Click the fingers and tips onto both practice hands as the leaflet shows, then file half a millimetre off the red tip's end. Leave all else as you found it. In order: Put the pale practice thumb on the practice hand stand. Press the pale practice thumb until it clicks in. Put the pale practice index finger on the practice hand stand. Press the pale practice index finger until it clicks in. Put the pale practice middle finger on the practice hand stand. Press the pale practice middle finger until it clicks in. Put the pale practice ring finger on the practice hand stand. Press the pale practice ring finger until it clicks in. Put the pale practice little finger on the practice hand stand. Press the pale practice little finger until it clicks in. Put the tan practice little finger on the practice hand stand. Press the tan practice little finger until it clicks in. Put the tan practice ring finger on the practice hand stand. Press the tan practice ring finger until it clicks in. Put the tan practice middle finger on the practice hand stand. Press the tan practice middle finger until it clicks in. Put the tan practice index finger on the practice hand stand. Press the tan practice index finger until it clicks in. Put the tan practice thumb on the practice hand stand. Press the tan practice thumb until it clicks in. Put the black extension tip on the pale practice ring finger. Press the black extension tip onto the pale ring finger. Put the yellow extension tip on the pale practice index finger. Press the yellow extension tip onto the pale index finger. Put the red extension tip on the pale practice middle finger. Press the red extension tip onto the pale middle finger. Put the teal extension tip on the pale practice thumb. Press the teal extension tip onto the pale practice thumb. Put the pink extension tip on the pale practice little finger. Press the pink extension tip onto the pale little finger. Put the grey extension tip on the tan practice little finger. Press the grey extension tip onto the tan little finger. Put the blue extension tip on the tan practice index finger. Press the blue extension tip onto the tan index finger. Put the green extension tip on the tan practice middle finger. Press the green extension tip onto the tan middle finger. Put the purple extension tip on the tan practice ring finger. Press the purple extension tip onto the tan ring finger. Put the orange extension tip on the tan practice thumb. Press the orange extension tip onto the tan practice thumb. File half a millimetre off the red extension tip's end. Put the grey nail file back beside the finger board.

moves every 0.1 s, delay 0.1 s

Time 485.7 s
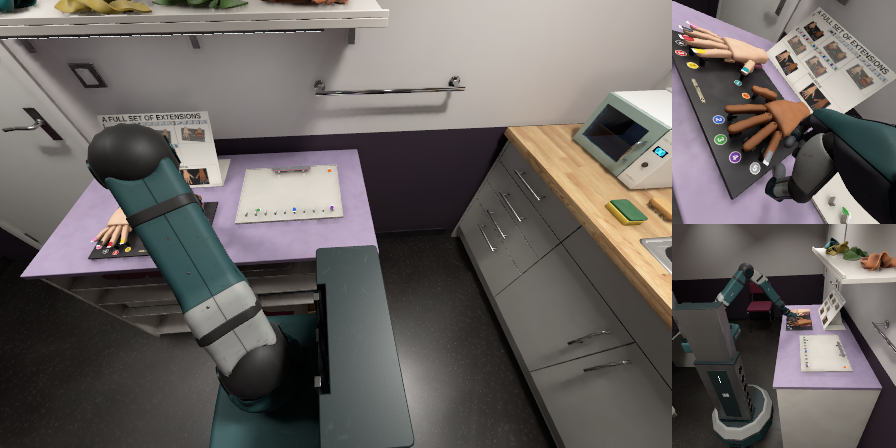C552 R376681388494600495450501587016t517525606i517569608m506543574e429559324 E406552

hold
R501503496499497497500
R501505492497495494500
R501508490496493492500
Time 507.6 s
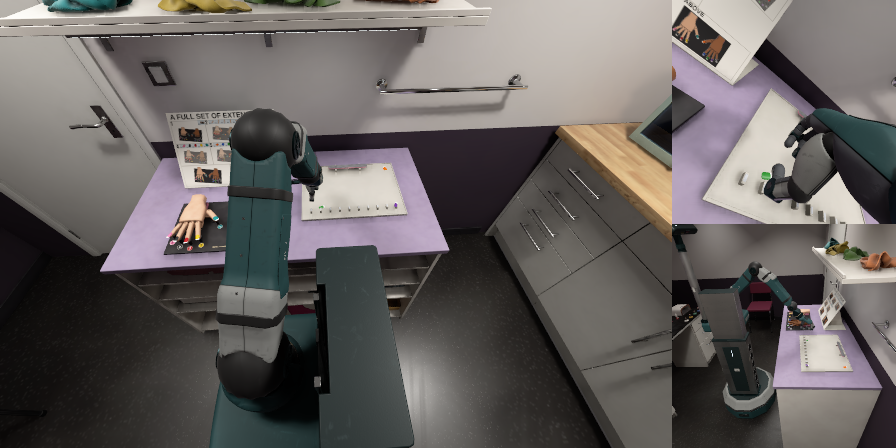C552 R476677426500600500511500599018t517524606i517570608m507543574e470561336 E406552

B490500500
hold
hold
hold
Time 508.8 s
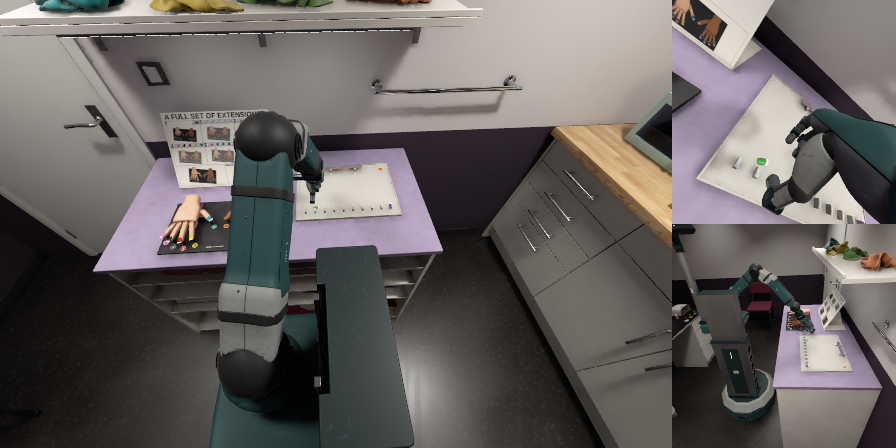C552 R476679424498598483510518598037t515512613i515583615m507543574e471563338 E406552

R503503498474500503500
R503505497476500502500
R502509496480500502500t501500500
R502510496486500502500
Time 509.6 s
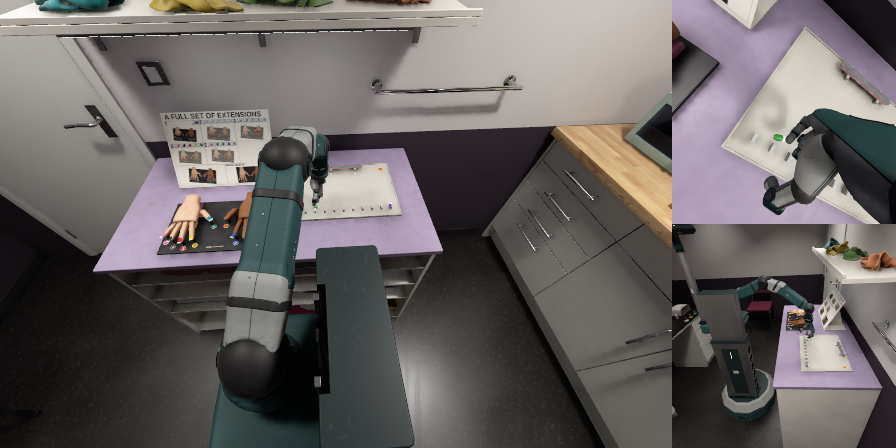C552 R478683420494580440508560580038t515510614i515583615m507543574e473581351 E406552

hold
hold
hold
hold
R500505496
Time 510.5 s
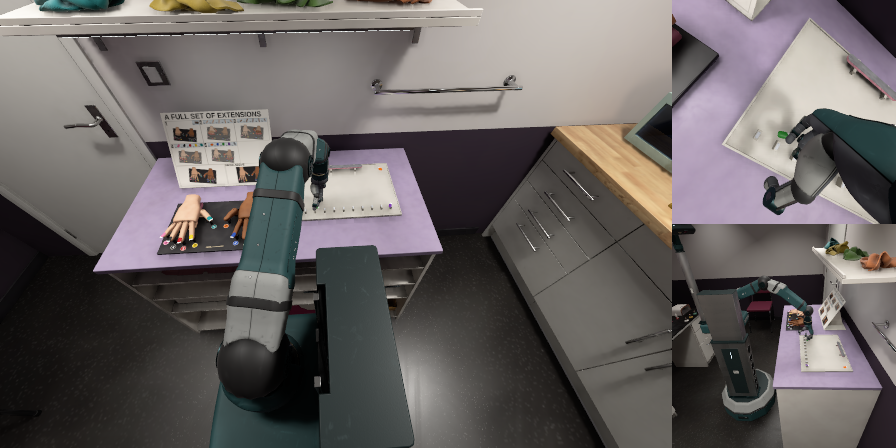C552 R478689418493580440509560579038t515510614i515583615m507543574e473583351 E406552

R500506499
R500502500
R500502502
R499501505
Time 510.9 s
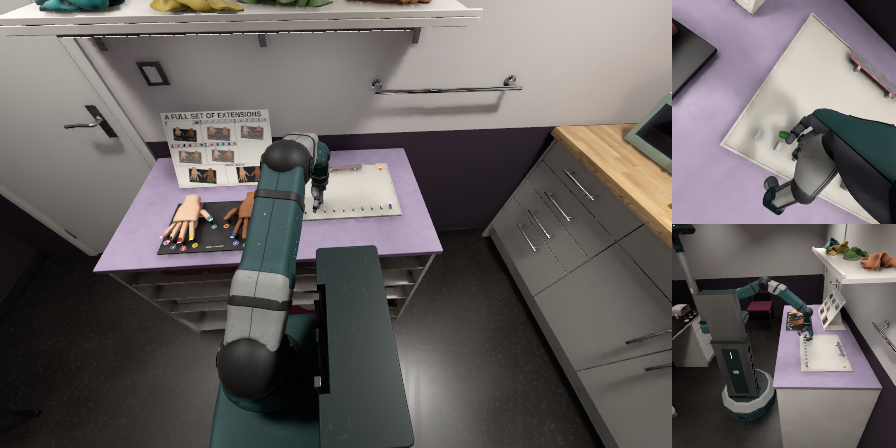C552 R478690418493580440509560579037t515510614i515582615m507543574e473583352 E406552

R499501507
R499501508i500504501
R499501509i499504501
R499501509
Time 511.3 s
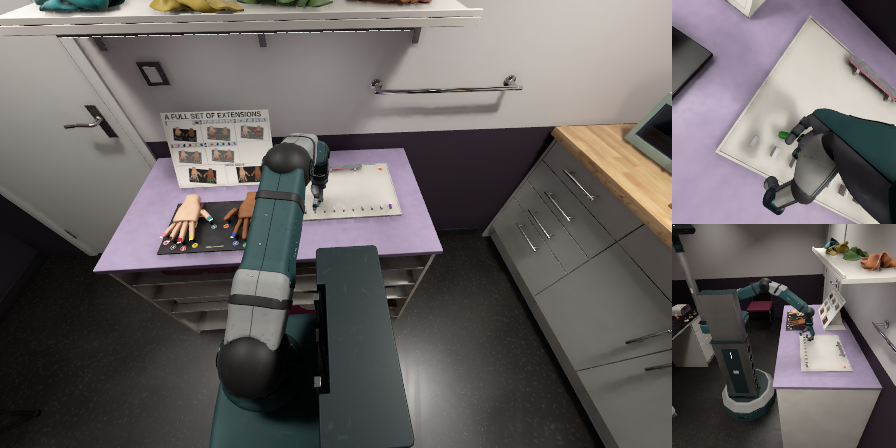C552 R478690421493580440509560579037t516510614i516581615m507543574e473586353 E406552

R499501509i499505501
R499501509
R499501509i500506501
R498501509
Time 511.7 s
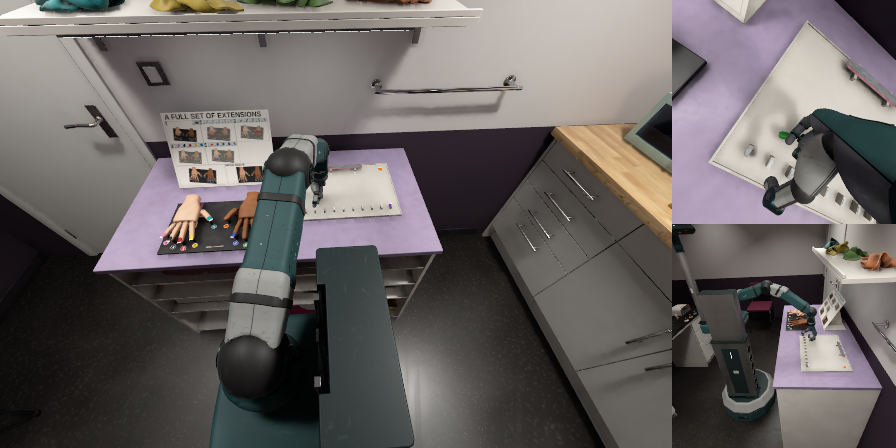C552 R477690425493580440509560580037t516510614i515581615m507543574e473590354 E406552

R499502509i500506500
R499502507
R499501505
R500496502
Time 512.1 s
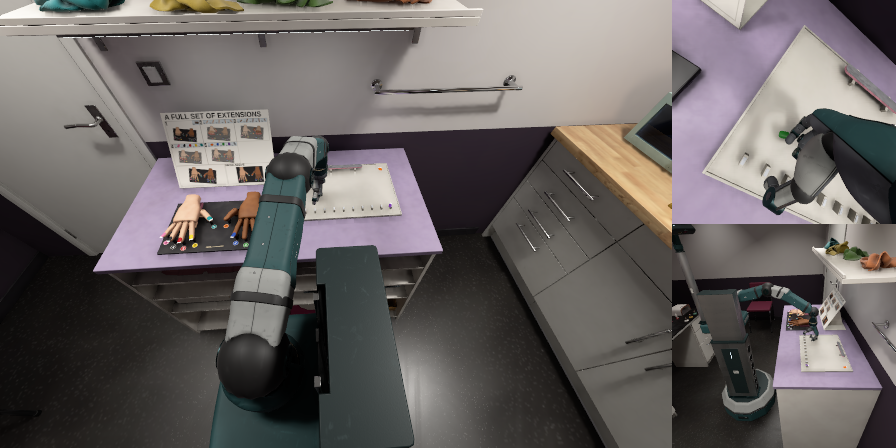C552 R477690428493580441509560580038t516510614i515582615m507543574e473594356 E406552

R500491501
R500487500i500501500
R500488500i500497500
R500493500i500496500
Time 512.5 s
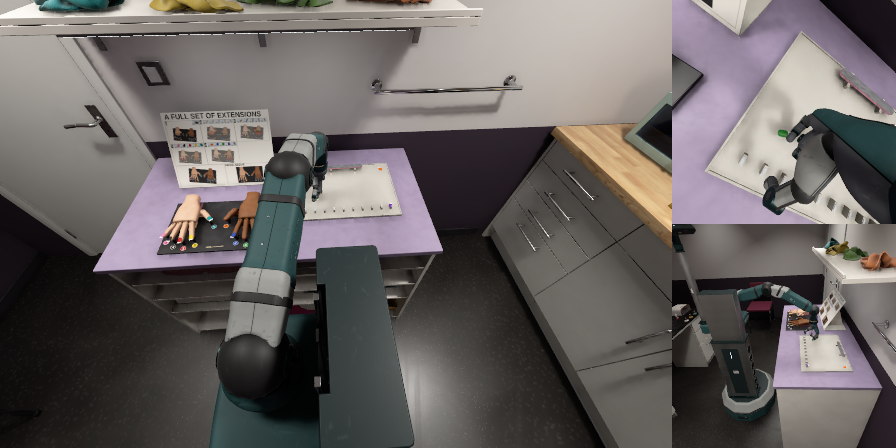C552 R477686429493580440509560579040t516510614i515587615m507543574e473593355 E406552

hold
hold
hold
R500495500500499500500t499496506i500504506
R501490500500497500500
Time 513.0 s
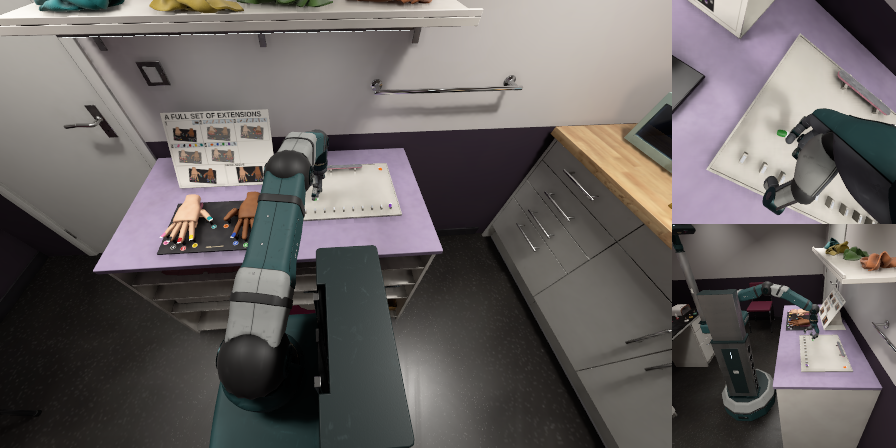C552 R477685429493580440509560579040t516509616i515585617m507543574e473592355 E406552

R503486502500489500500
R505486505500479500500
R507494508500473500500
R507504508500472500500
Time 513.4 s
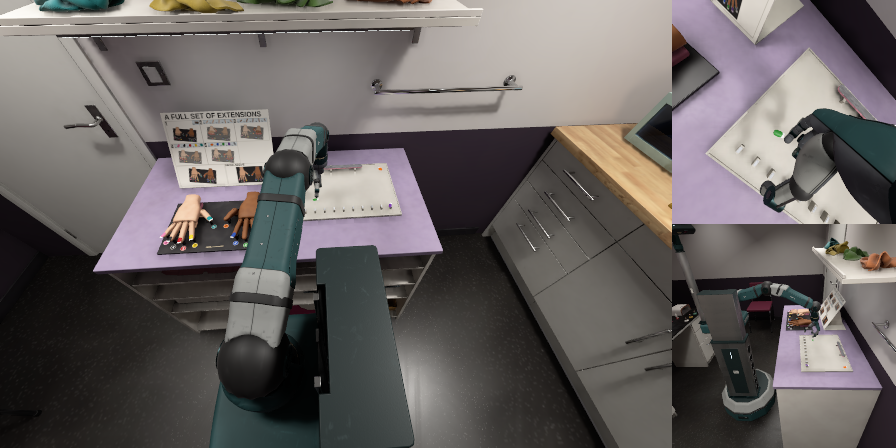C552 R479680431510580441487560579044t515507620i515588621m507543574e473593356 E406552

R505509506500480500500
R502510504500489500500
hold
R501502500500499500500
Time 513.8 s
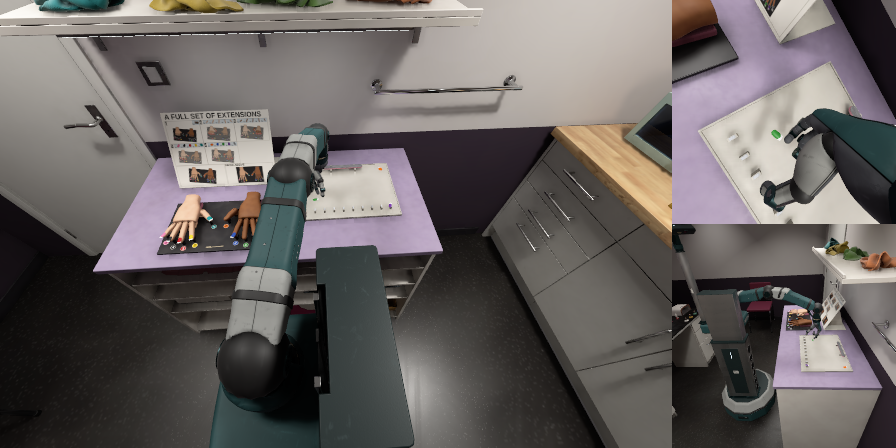C552 R481683433522580444471560575044t515507620i515588621m507543574e473598357 E406552

hold
R500500500
hold
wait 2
R496503503500499500500
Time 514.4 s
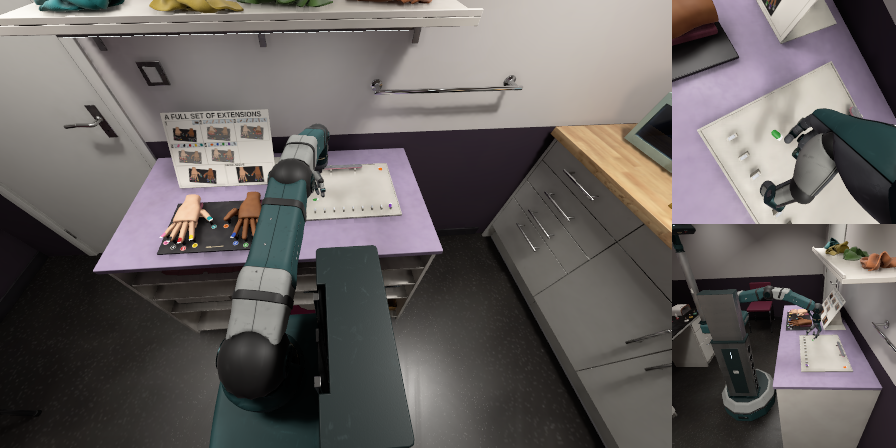C552 R481683433522580444471560575044t515507620i515588621m507543574e473599357 E406552

R492507506
R492511506500499500500
R496513503500499500500
R499510500
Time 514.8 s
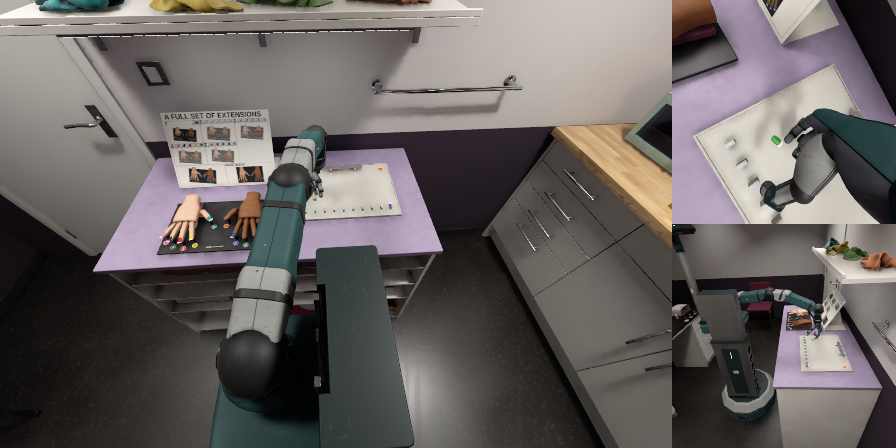C552 R479686435522580444470560574044t515507620i515588621m507543574e472604358 E406552

R500505499
R500502497500503500500
R501501496500506500500
R501500495500512500500
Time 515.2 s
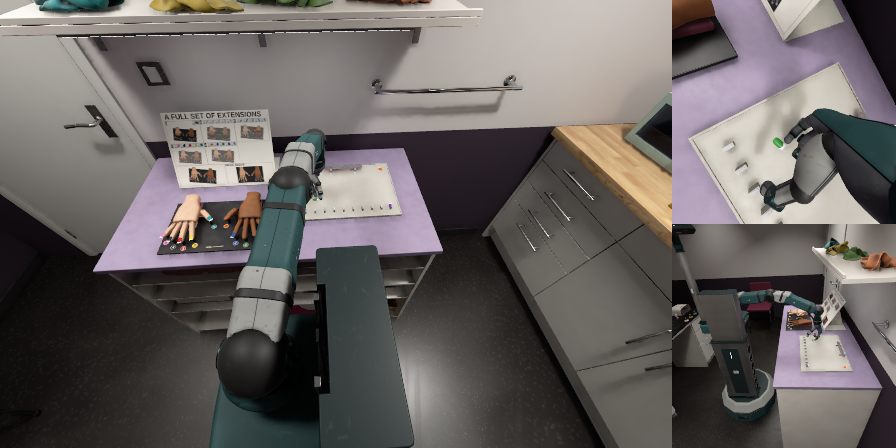C552 R479689434522580444471560574044t515507620i515587621m507543574e471605359 E406552

R500500494500519500500
R499500494500522500500
R499500495500523500500
R498501495500523500500
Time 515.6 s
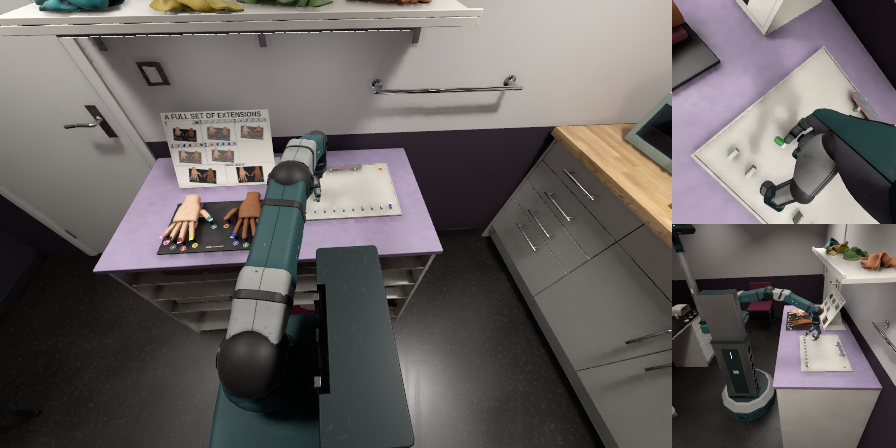C552 R478689432507580440490560579044t515507620i515587621m507543574e472600357 E406552

R497501495500523500500
R497500495500523500500
R497500495499523500500i500502500
R497500496499523500500
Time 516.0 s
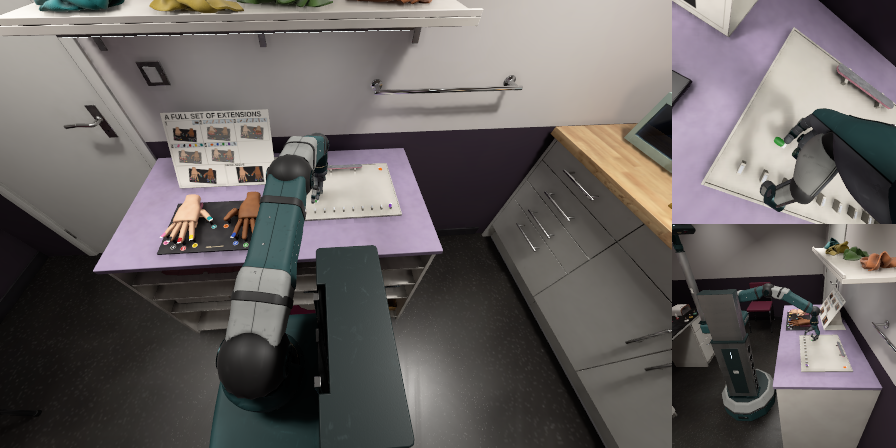C552 R476689430486580442518560578044t515507620i515587621m507543574e473595356 E406552

R496500497500523500500
R496501496500523500500
R496501496500523500500
R495501497500523500500
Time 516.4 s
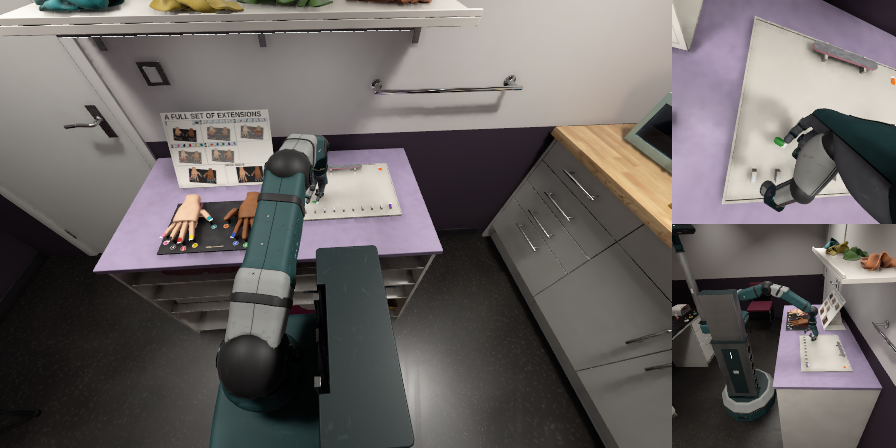C552 R474689429467580450544560567044t515507620i515587621m507543574e473590355 E406552

R495500498500523500500
R494500498499523500500
R494501499499523500500
R495501499500523500500
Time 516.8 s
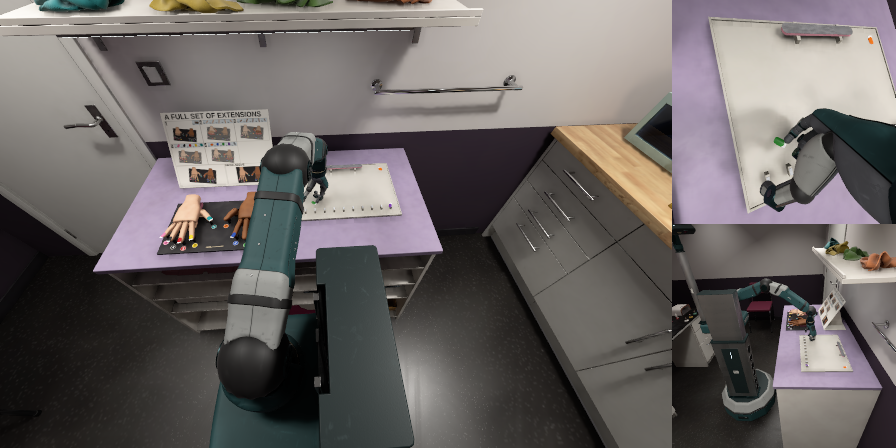C552 R471689429450580466566560545044t515507620i515587621m507543574e472586353 E406552

R494501499500523500500
R494501500500523500500
R494500501500523500500
R494500501499523500500
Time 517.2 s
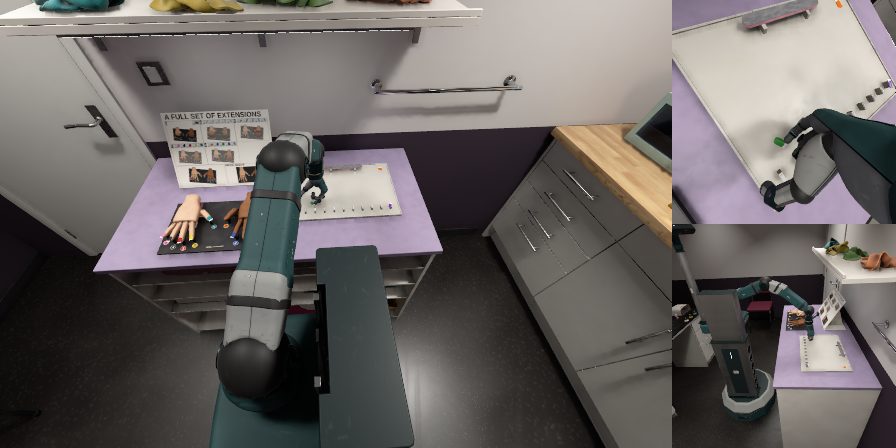C552 R469689429442580483576560523044t515507620i515587621m507543574e471584352 E406552

R494501501499523500500
R495501502500523500500
R495501502500522500500
R496501501500517500500
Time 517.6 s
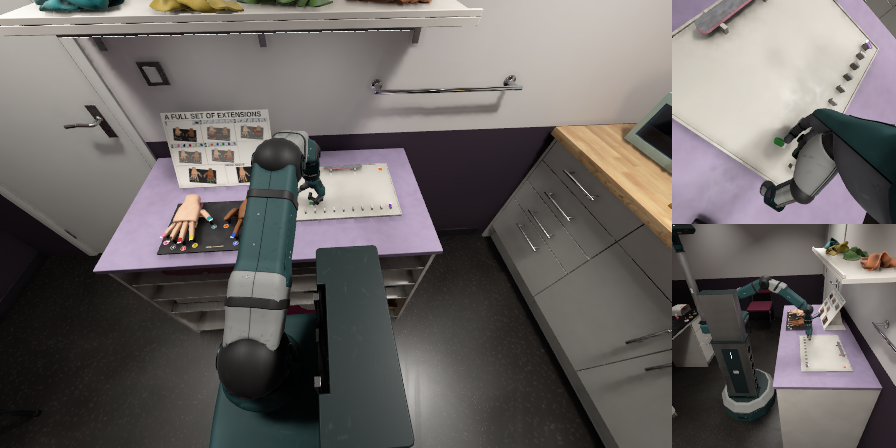C552 R466689431440580504580560495044t515507620i515587621m507543574e469582352 E406552

R498500501500511500500
R500495501500506500500i500502500
R501490501
R501487501i500500499
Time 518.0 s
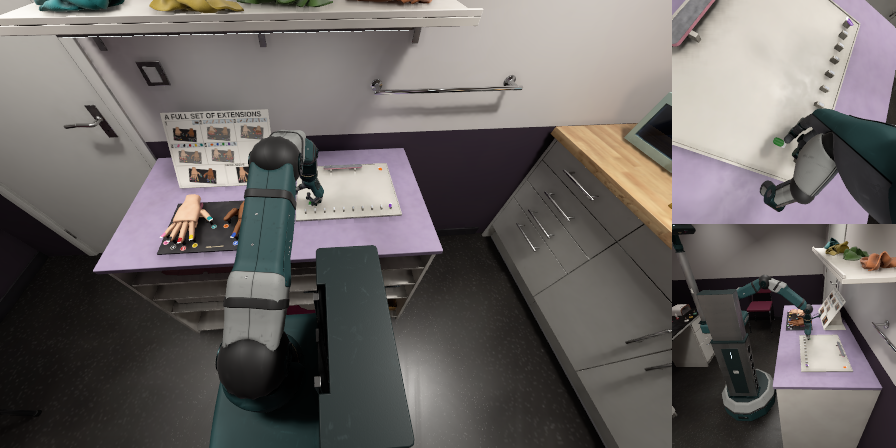C552 R466688431442580515577560480044t515507620i515588621m507543574e468581351 E406552

R501488500i500499500
R500492500
hold
hold
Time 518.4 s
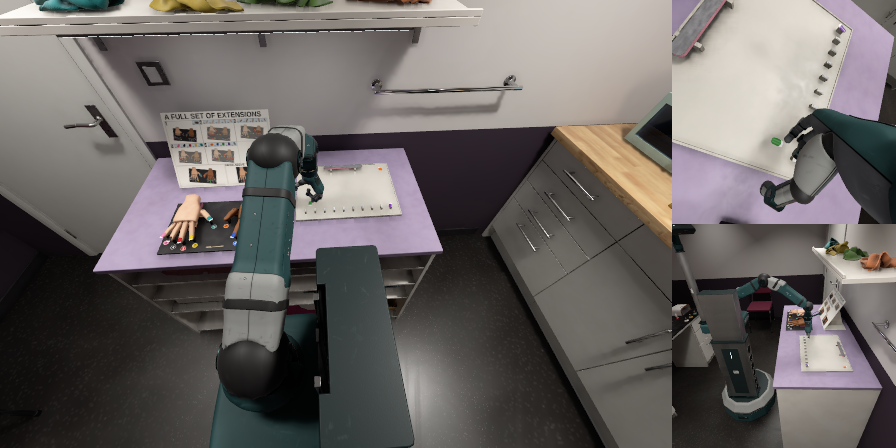C552 R466683432442580515577560480044t515507620i515588621m507543574e468579350 E406552

hold
R501501500502494500500t501506494i501488487
R502502500505486499500t501512486
R504503499508476498500i501490489
